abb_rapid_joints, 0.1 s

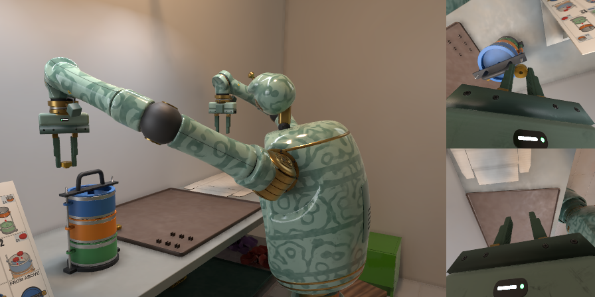R joints 149 59 -102 94 -129 153 64, 464 -354 308, -1 0 -100, -100 -1 1, 36. L joints 142 43 -113 52 -125 140 88, 585 433 291, 0 0 -100, 70 71 0, 25. Torso joints 202. Base. Camera -101 1172 462, 34 -93 -14, -94 -35 1
T_ROB_R: MoveAbsJ [149.4,58.9,-101.9,94.3,-128.7,153.2,63.9], vmax, fine, tool0;
T_ROB_R: g_MoveTo 35.8;
T_ROB_L: MoveAbsJ [141.7,43.2,-113.0,51.9,-125.1,139.9,87.9], vmax, fine, tool0;
T_ROB_L: g_MoveTo 25.0;
Set_torso [202.3];
Set_base [0.0,0.0,0.0];

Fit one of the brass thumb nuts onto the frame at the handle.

T_ROB_R: MoveAbsJ [149.5,58.9,-101.9,94.4,-128.7,153.3,63.9], vmax, fine, tool0;
T_ROB_L: MoveAbsJ [140.4,44.0,-111.8,53.4,-124.9,138.4,89.7], vmax, fine, tool0;
T_ROB_L: g_MoveTo 15.3;
Set_base [0.1,0.1,0.0];
